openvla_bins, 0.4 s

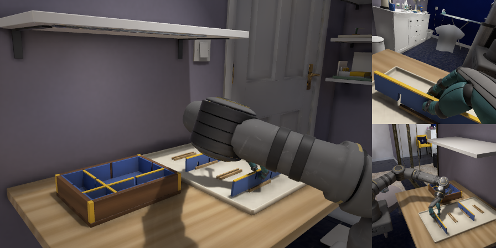R 198 129 822, 37 75 55, 67 19 -71, 2, tips 13 31 105, 18 46 106, 3 46 106. Base. Camera 360, 3 -97 -23

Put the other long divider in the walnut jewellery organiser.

129 105 122 128 128 128 0 128 128 128 128 128 128 128 128 128 128 128 128
